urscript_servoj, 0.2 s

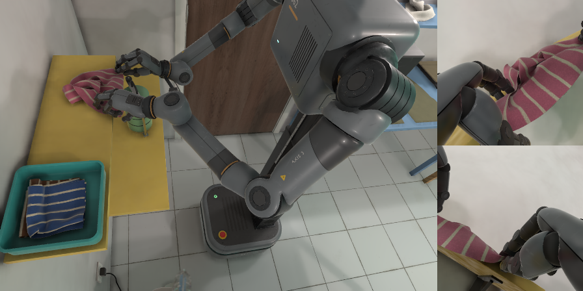R joints 0 45 -34 82 -122 -54 165, 568 -243 384, 96 9 -26, 25 3 97, 0, tips 15 39 124, 24 51 125, 6 50 125, -14 43 56. L joints 27 22 -63 89 -40 -44 85, 588 -76 370, 55 -20 -81, -77 26 -58, 66, tips 17 -6 124, 27 -88 125, 6 -88 125, -13 -40 66. Torso joints 942. Base. Camera 456 503 1026, -21 -53 -82, -97 18 14
servoj([-0.0030, 0.7801, -0.5940, 1.4232, -2.1283, -0.9366, 2.8745]) # right
rq_move(255) # right
set_thumb([0.015, 0.039, 0.124]) # right
set_index([0.024, 0.051, 0.125]) # right
set_middle([0.006, 0.050, 0.125]) # right
set_ring([-0.014, 0.043, 0.056]) # right
servoj([0.4719, 0.3896, -1.1059, 1.5515, -0.6933, -0.7605, 1.4783]) # left
rq_move(81) # left
set_thumb([0.017, -0.006, 0.124]) # left
set_index([0.027, -0.088, 0.125]) # left
set_middle([0.006, -0.088, 0.125]) # left
set_ring([-0.013, -0.040, 0.066]) # left
set_torso([0.942])
set_base([0.000, 0.000, 0.0000])

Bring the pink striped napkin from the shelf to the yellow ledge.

servoj([-0.0019, 0.7794, -0.5940, 1.4227, -2.1281, -0.9353, 2.8740]) # right
set_thumb([0.021, 0.072, 0.109]) # right
set_index([0.022, 0.032, 0.116]) # right
set_middle([0.006, 0.035, 0.116]) # right
servoj([0.4514, 0.3669, -1.1041, 1.5565, -0.7050, -0.8338, 1.4720]) # left
rq_move(89) # left
set_thumb([0.017, -0.006, 0.123]) # left
set_index([0.027, -0.085, 0.125]) # left
set_middle([0.006, -0.086, 0.125]) # left
set_ring([-0.013, -0.040, 0.067]) # left
set_base([0.000, 0.000, -0.0002])
